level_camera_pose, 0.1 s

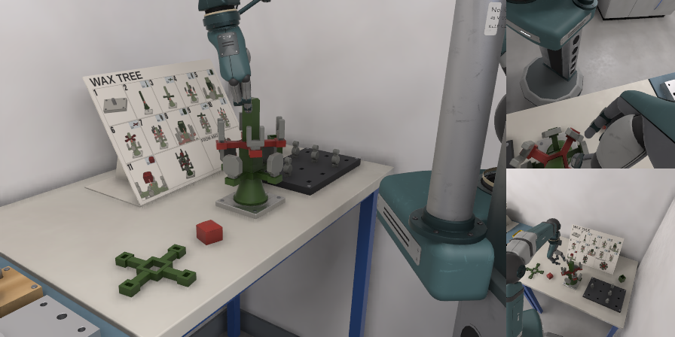R -11 176 882, 18 83 53, 6 53 -85, 14, tips 15 26 124, 15 68 126, 7 43 75. Base. Camera 1220, 0 34 94, 100 -1 0
R497544471518583553506553415014t500500500i500500500m500500500 B500500500

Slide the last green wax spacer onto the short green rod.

R497544471519582553506553416057t500472501i502529500m497524540
